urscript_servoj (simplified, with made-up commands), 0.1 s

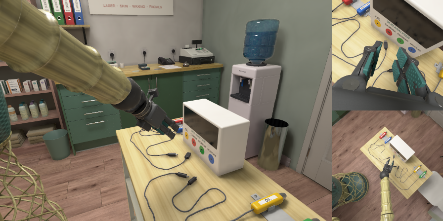R joints 112 33 50 115 49 26 66, 766 11 182, 49 49 -72, 70 -71 0, 34. Torso joints 680. Camera 750 -568 483, 2 93 -37, 100 -3 -3
servoj([1.9584, 0.5829, 0.8809, 2.0040, 0.8598, 0.4589, 1.1473])
rq_move(177)
set_torso([0.680])

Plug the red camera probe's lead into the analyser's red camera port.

servoj([1.9553, 0.5861, 0.8842, 2.0031, 0.8536, 0.4611, 1.1503])
